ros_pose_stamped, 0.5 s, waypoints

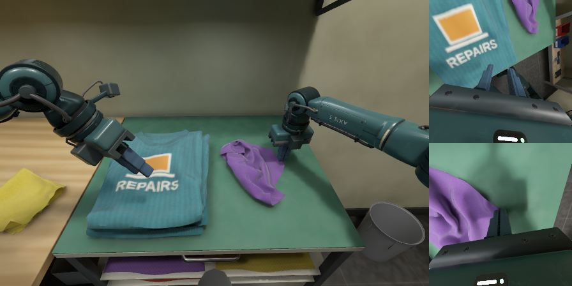R 603 -216 815, 6 4 -100, 16 -99 -3, 2. L 400 147 976, 8 -47 -88, -52 -77 37, 32. Base. Head 0 40. Camera 115 0 1282, 77 0 -64, 0 -100 0
right_pose: {position: {x: 0.6025, y: -0.2160, z: 0.8150}, orientation: {x: -0.996, y: -0.081, z: -0.032, w: 0.017}}
right_gripper: {position: 0.0021}
left_pose: {position: {x: 0.4003, y: 0.1474, z: 0.9762}, orientation: {x: 0.936, y: -0.250, z: 0.104, w: 0.224}}
left_gripper: {position: 0.0319}
base: {forward: 0.0000, left: 0.0000, turn_left: 0.000}
head: {pan: 0.001, tilt: 0.698}

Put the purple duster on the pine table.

right_pose: {position: {x: 0.5820, y: -0.2136, z: 0.8518}, orientation: {x: -0.996, y: -0.083, z: -0.032, w: 0.018}}
right_gripper: {position: 0.0055}
left_pose: {position: {x: 0.4002, y: 0.1474, z: 0.9764}, orientation: {x: 0.936, y: -0.250, z: 0.105, w: 0.224}}
base: {forward: 0.0000, left: 0.0001, turn_left: 0.000}
head: {pan: 0.000, tilt: 0.696}
